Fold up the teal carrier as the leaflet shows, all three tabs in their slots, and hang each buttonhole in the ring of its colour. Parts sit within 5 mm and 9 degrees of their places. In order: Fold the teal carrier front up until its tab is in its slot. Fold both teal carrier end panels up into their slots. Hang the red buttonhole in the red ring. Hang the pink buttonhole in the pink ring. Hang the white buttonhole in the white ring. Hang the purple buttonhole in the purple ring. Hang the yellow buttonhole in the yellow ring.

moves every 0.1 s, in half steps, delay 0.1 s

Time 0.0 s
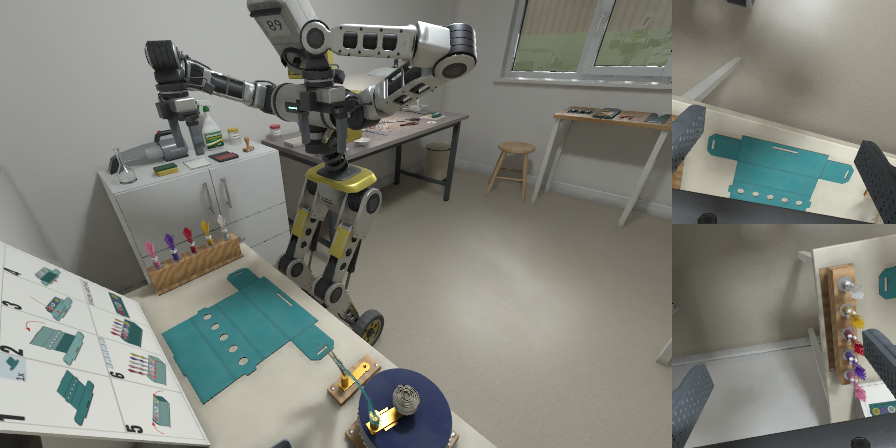C530 R400558452500600500572500431110e380517520 L489554432500600500572500431110e561508437

hold
R500494500 L500494500
R500480500e500482500 L500480500e500482500
R500464500e500464500 L500464500e500464500
R500452500e500454500 L500454500e500454500
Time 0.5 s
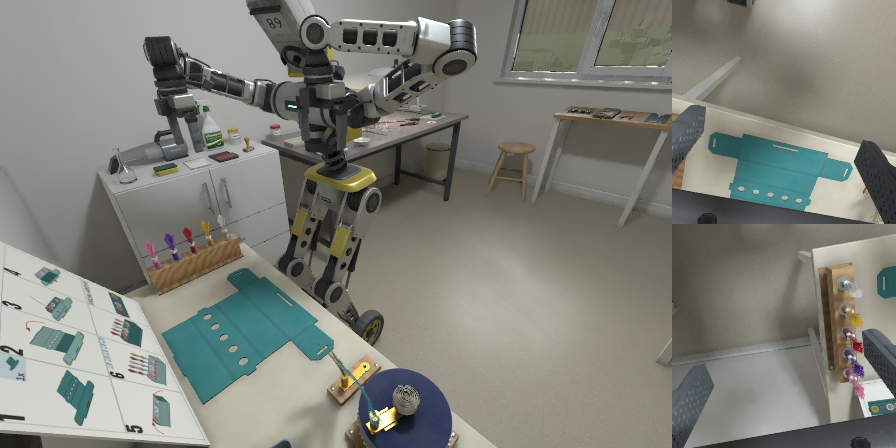C530 R400553452500600500572500431110e381513520 L489549431500600500572500431110e561504438

R500450500e502454500 L500450500e500454502
R500454500e502456500 L500452500e500456502
R500466500e498462500 L500464500e500462500
R500482500e496474501 L500482500e501472496
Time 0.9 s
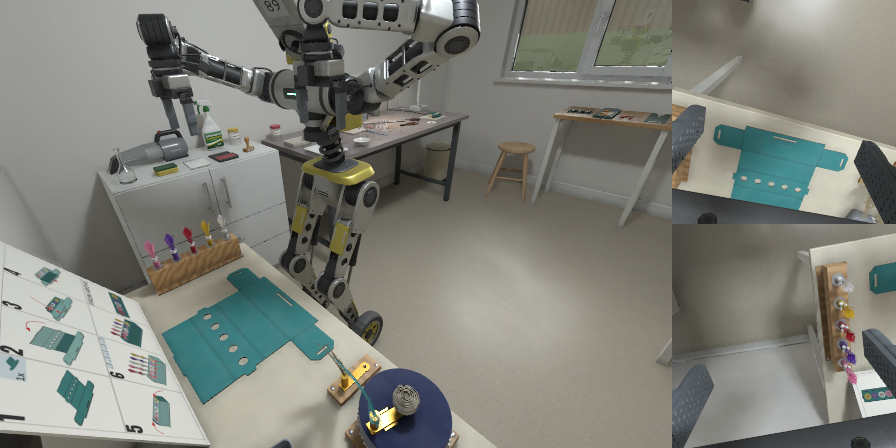C530 R400544452500600500572500431110e381504520 L489539432500600500572500431110e561495438

hold
hold
hold
hold
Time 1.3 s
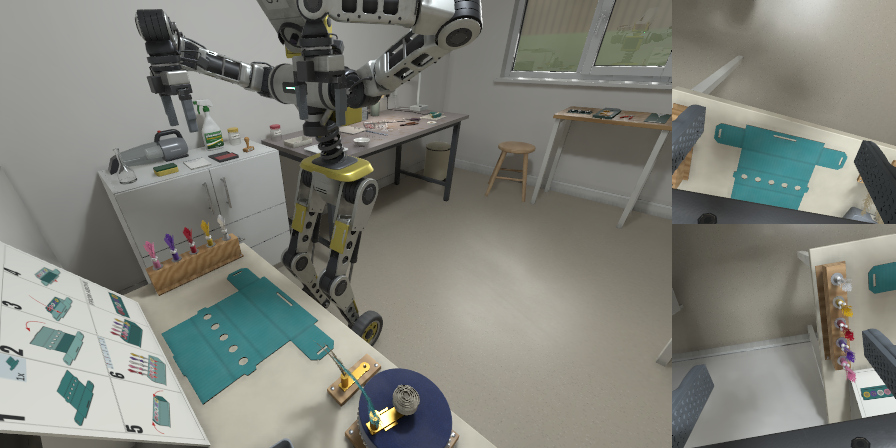C530 R400543452500600500572500431110e380502520 L489539432500600500572500431110e561493437

hold
B500500503
B500500509
B500500518
B500500526
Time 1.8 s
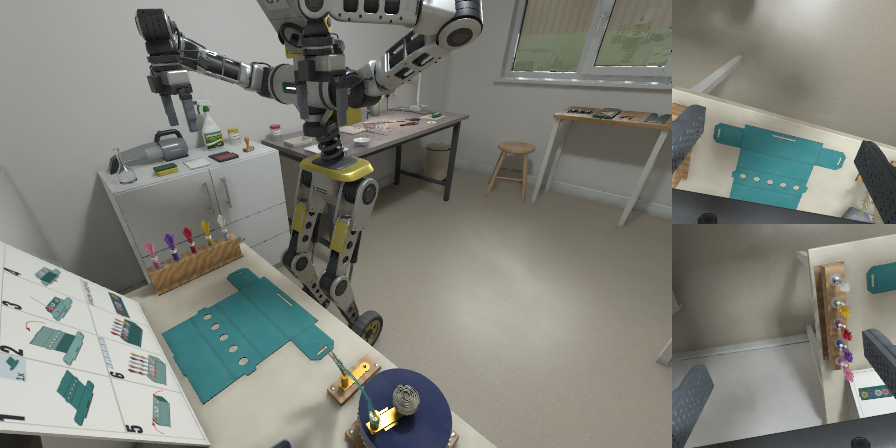C530 R402543450500600500573500432110e381502517 L491539432500600500573500432110e563493440

R502498498 L502500500 B500500535
B500500543
B500500550
B500500556
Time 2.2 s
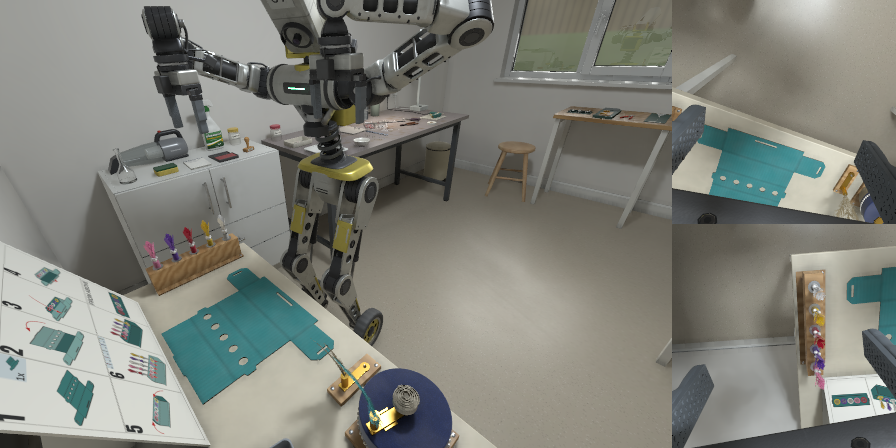C530 R412543441500600500580500441110e384502504 L502539433500600500580500441110e574494450

B500500562
L502500500 B500500568
R502500500 B500500573
B500500576
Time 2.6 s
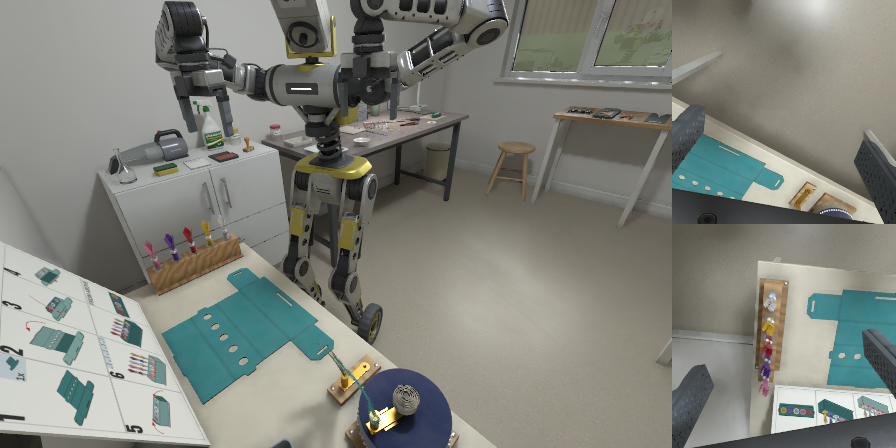C530 R430543429500600500590500457110e391502485 L521539438500600500590500457110e589494470

B500500579
R500500500 B500500581
B500500583
B500500583
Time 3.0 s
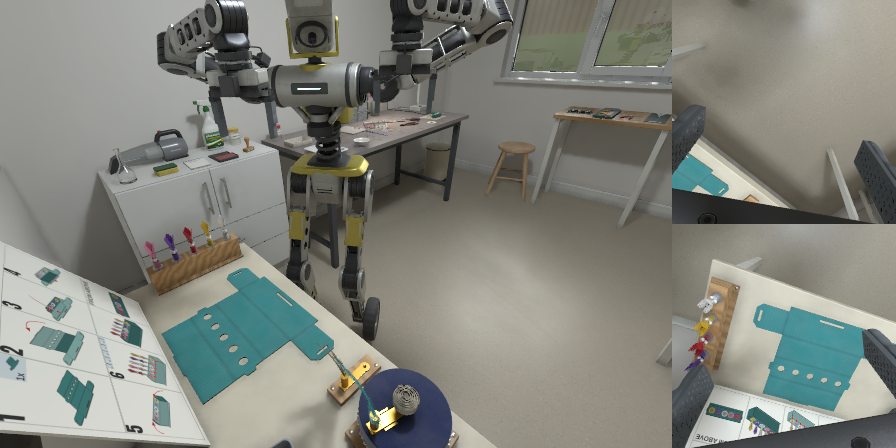C530 R457543419500600500598500480110e406502464 L543539450500600500598500480110e601494497

R500500500 B500500583
B500500581
B500500579
B500500576
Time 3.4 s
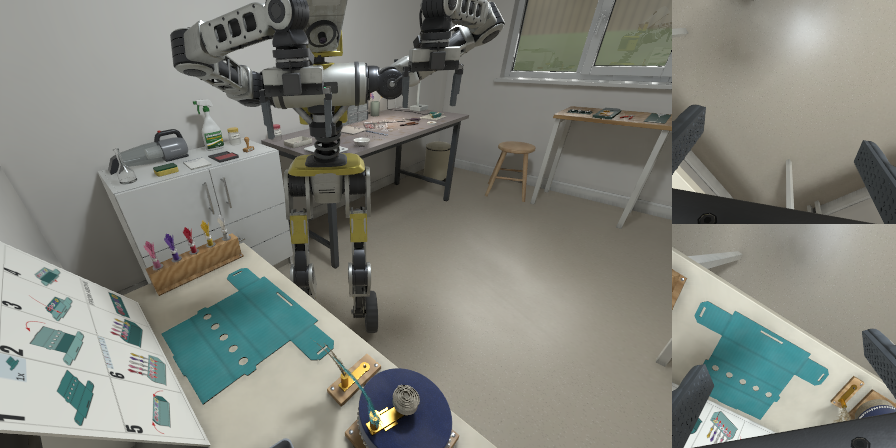C530 R485543416500600500600500505110e425502446 L561539467500600500600500505110e606494526

B500500572
B500500567
B500500561
B500500555
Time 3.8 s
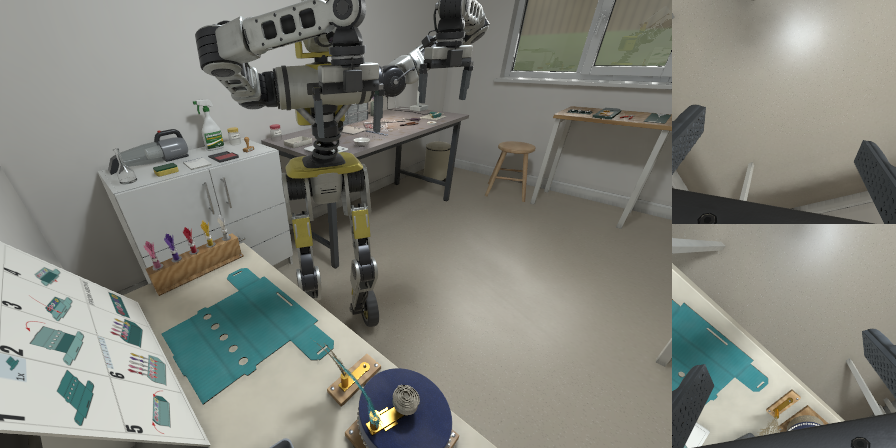C530 R510543419500600500597500526110e444502436 L573539484500600500597500526110e605494551

R498500500 B500500548
B500500541
B500500533
L498500498 B500500525
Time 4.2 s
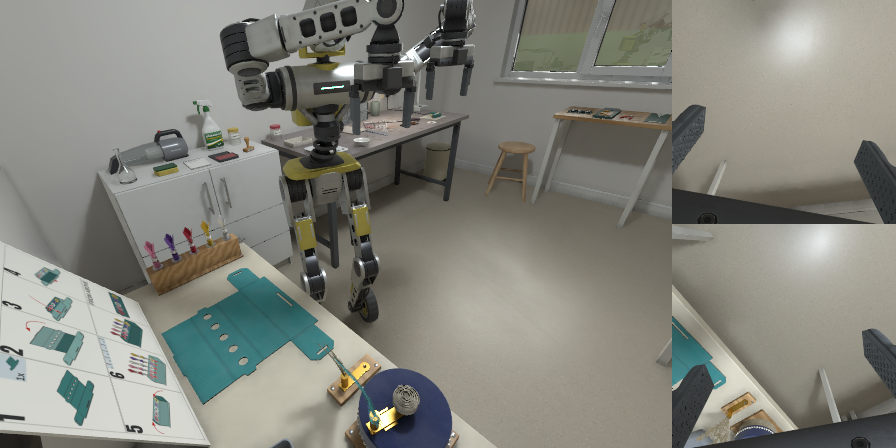C530 R525543423500600500592500539110e456502432 L579539497500600500592500539110e602494566

B500500516
R498500498 B500500508
B503500502
R498500500 B511500500
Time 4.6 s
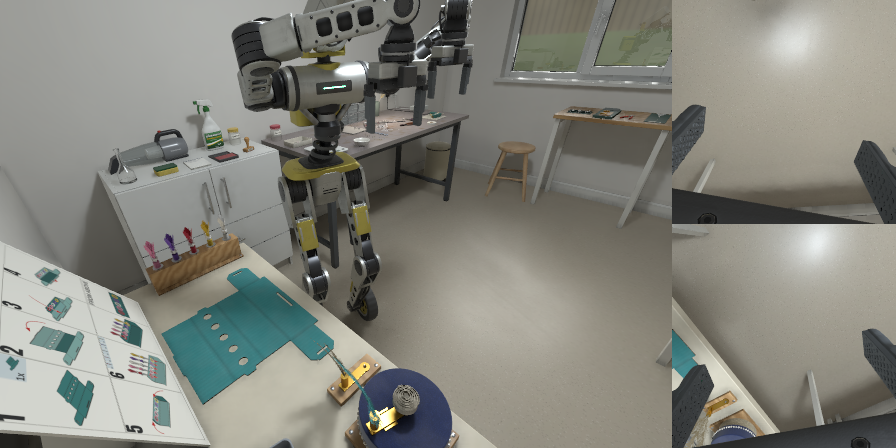C530 R530543425500600500590500543110e459502430 L580539501500600500590500543110e600493569

B521500500
B531500500
B539500500
B547500500
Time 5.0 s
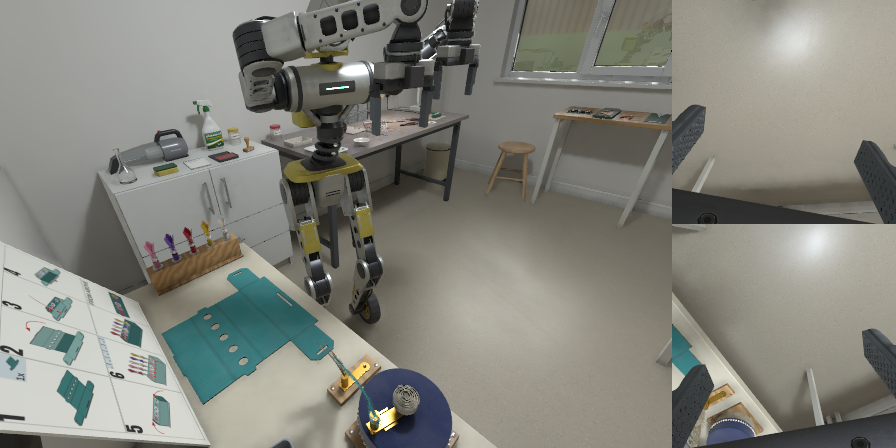C530 R534543416500600500591500543110e464502419 L584539492500600500591500543110e606493558

B554500500
B560500500
B565500501
L500500498 B568500501
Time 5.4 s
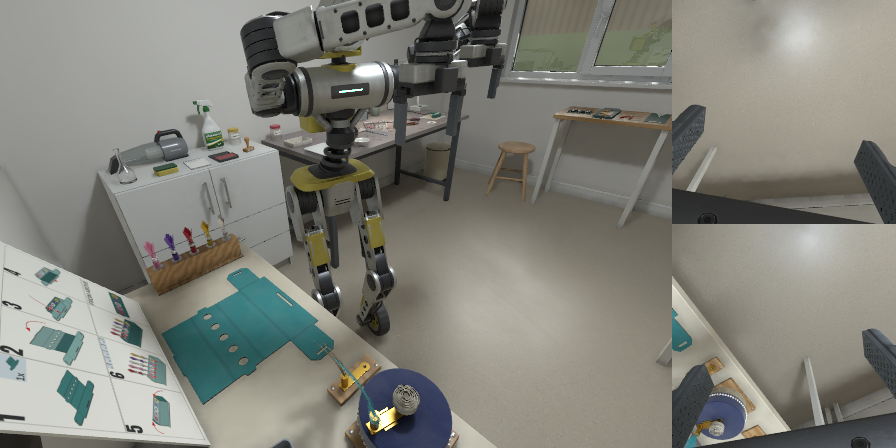C530 R544543394500600500591500543110e475502396 L595539470500600500590500543110e616493535

B569500500
B569500500
B567500500
R500500500 B565500500
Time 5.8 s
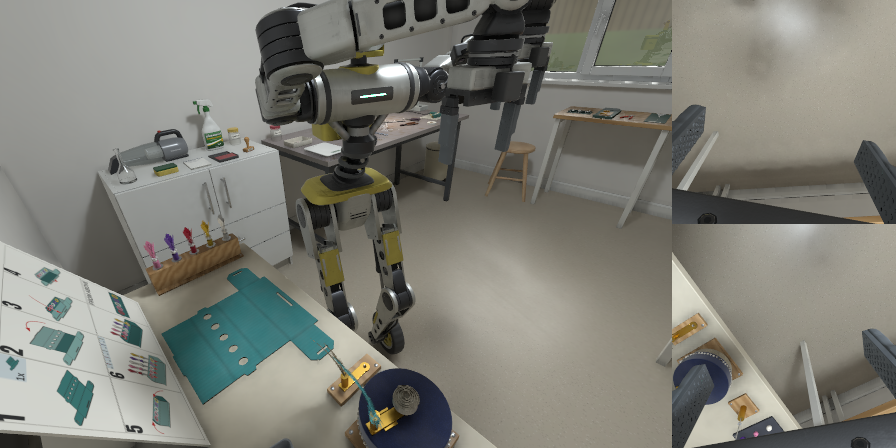C530 R557543367500600500590500543110e488502369 L608539443500600500590500543110e629493508

B561500500
B556500501
B549500501
B541500500
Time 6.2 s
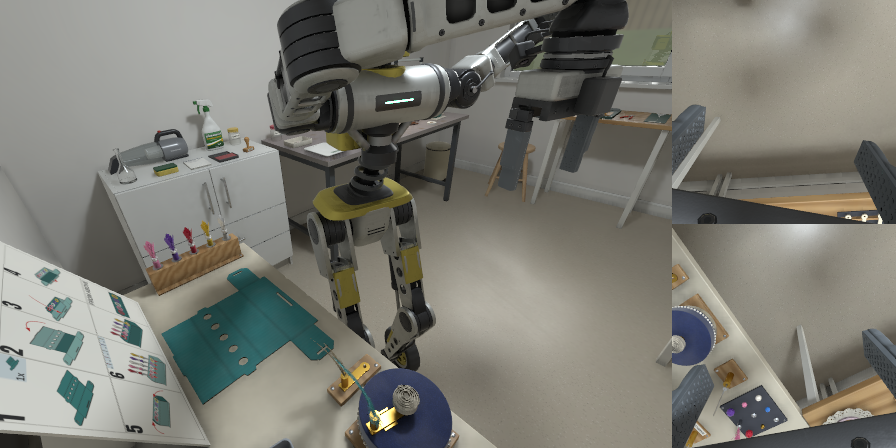C530 R568543344500600500590500543110e498502347 L619539420500600500590500543110e639493486

B533500500
B524500500
B514500500
B505500499
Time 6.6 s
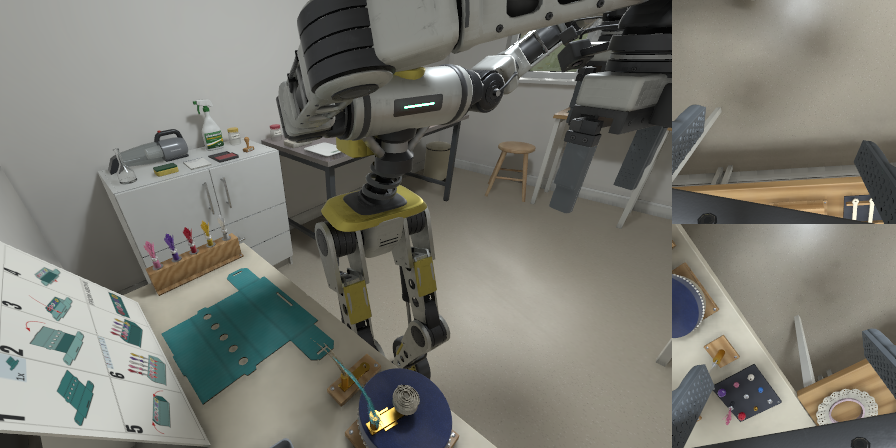C530 R574543332500600500590500543110e503502337 L624539408500600500590500543110e644493476

B500500495
B499500487
B500500478
B500500470
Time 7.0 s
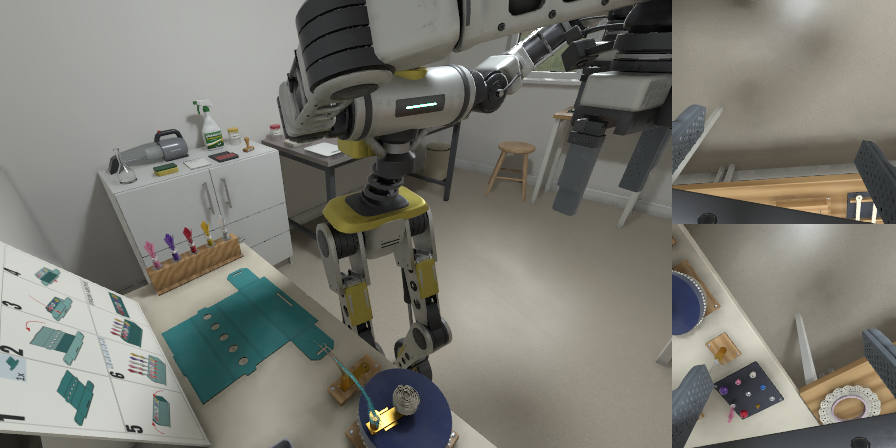C530 R571543331500600500591500540110e500502338 L623539405500600500591500540110e645493472

R498500498 B500500463
B500500455
R498500500 B501500448
L498500498 B501500442
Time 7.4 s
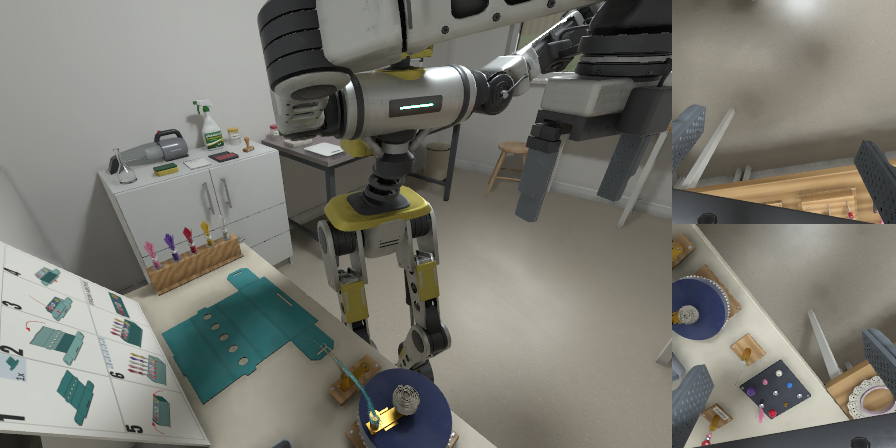C530 R557543326500600500596500529110e486502343 L619539394500600500596500529110e649493457

B500500436
B500500431
L500500500 B500500427
L500500498 B500500423
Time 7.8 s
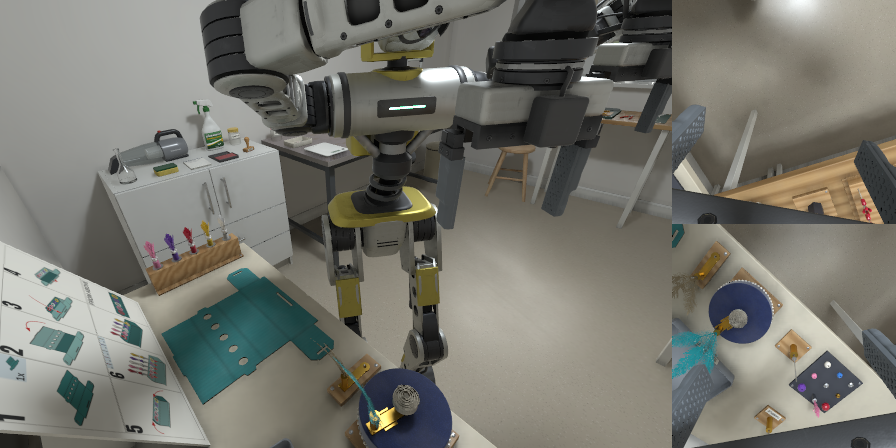C530 R535543323500600500600500510110e468502353 L608539377500600500600500510110e650493432

R498500500 B500500420
B500500418
B500500417
B500500417
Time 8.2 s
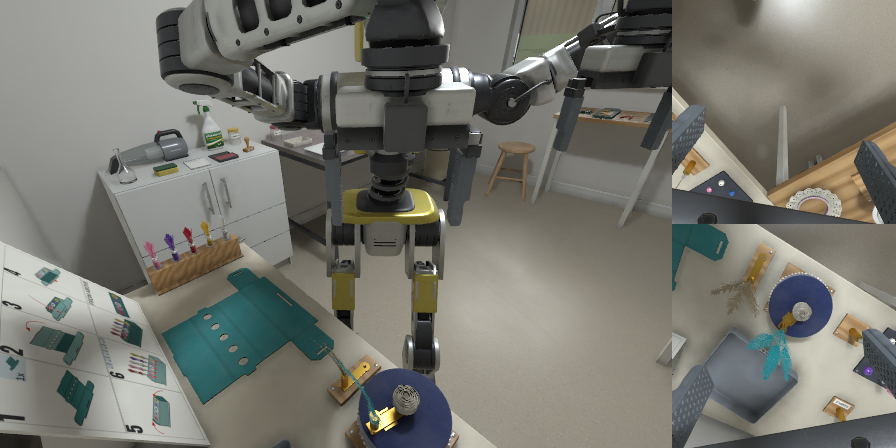C530 R506543325500600500599500486110e448502371 L591539359500600500599500486110e644493402

B500500417
B500500418
B500500421
B500500424
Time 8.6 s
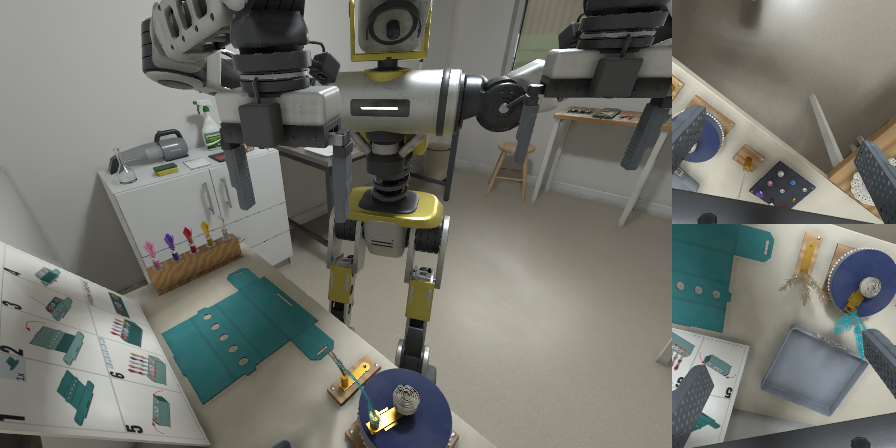C530 R479543334500600500592500462110e434502392 L569539347500600500592500462110e632493375

B500500428
B500500432
B500500437
B500500443
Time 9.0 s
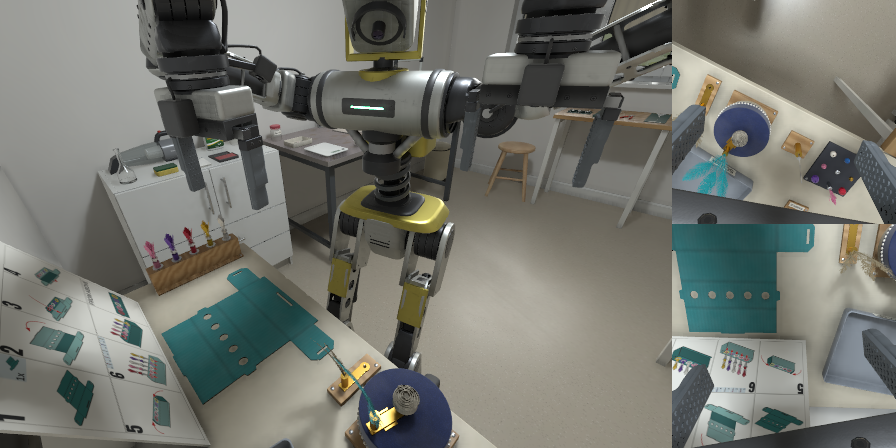C530 R458543346500600500582500443110e427502413 L549539340500600500582500443110e616493355

R502500498 B500500450
L502500500 B500500457
B500500464
B500500471
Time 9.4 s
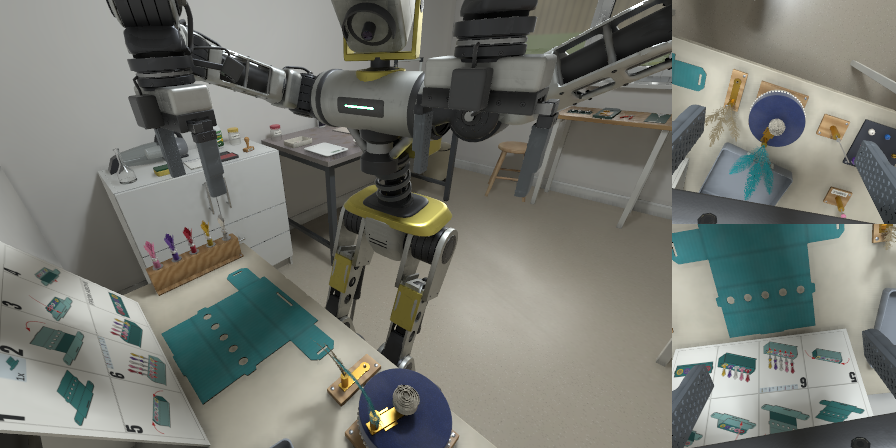C530 R445543357500600500573500432110e424502426 L534539338500600500573500432110e605493344

B500500480
B500500488
R502500498 L502500500
hold
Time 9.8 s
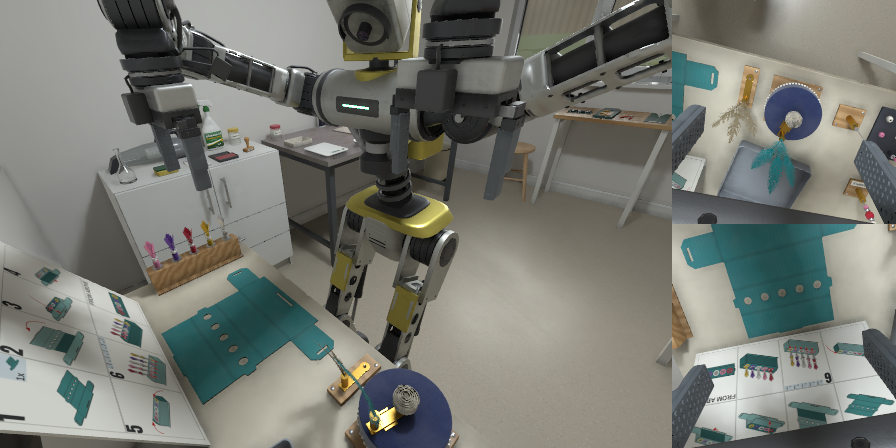C530 R441543362500600500569500428110e424502431 L529539338500600500569500428110e601493341

hold
hold
hold
R500502502500502500500
R495508505498506498500
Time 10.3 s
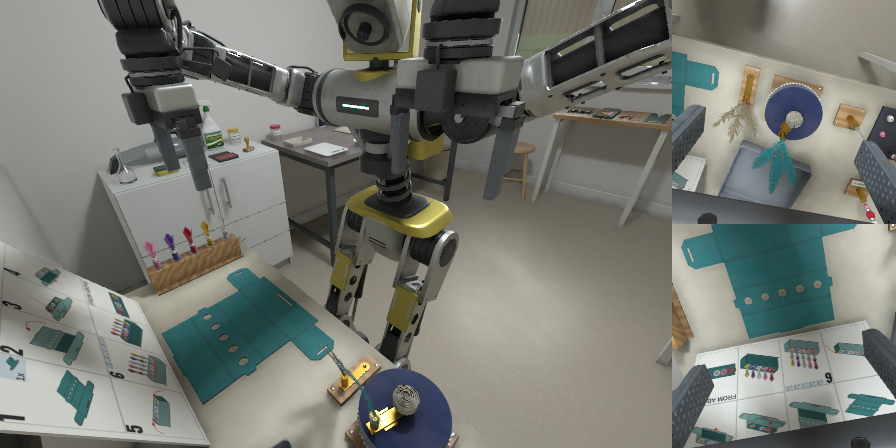C530 R441543362500600500569500428110e424502431 L529539338500600500569500428110e601493341

R490516511497516493500
R485526518496526489500e472526526
R482536525494534485500e461542538
R479546533495542483500e455552554
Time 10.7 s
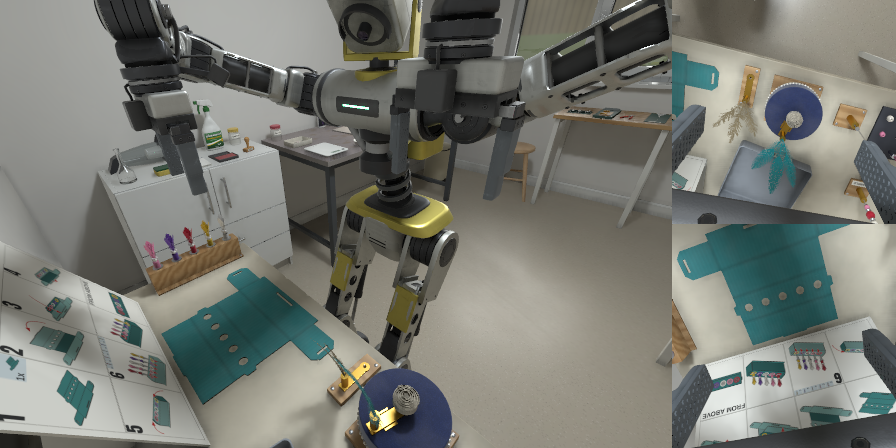C530 R439548365506600497558494419110e418508437 L529539338500600500569500428110e601493341

R477552543495552481500e455554564
R478554549496558477500e457556576
R481556558498562475500e462562585
R484556564500566476500e468564596
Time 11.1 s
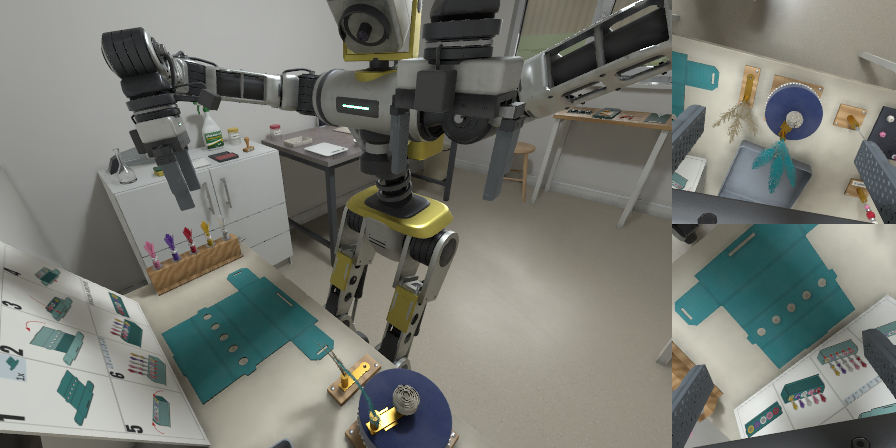C530 R434559374518598488521485403110e409520453 L529539338500600500569500428110e601493341

R489554567500568476500e480558600
R495548570502568476500e488550601
R501544571506564477500e499544595
R504536565505560479500e506530588
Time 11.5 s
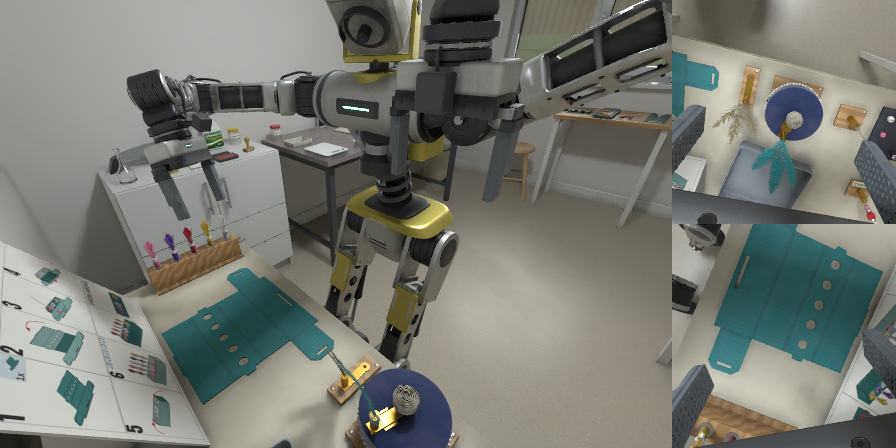C530 R432570389527594477469486406110e407531474 L529539338500600500569500428110e601493341

R506534562507554481500e511524583
R508526554506546485500e513516569
R509518544506536489500e513514555
R507512532506526491500
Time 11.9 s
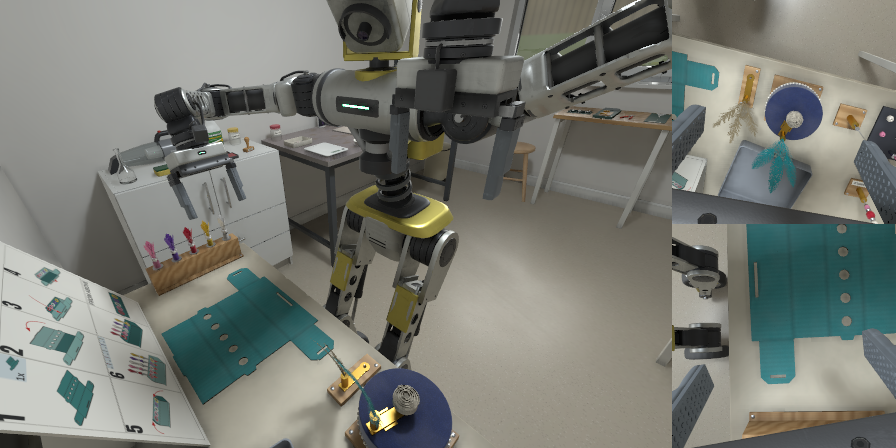C530 R434577402529591471435496424110e409536490 L529539338500600500569500428110e601494341

R505508519503516494500
R503506509
hold
hold
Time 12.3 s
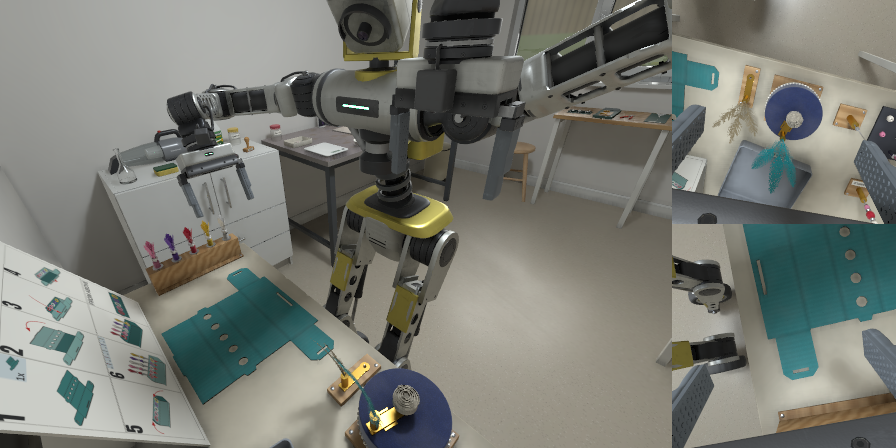C530 R435578405529591469427500431110e410536493 L529539338500600500569500428110e601493341

hold
L500500498500498502500
L499500494501492504500
L498502489503486509500
L495504483504480513500
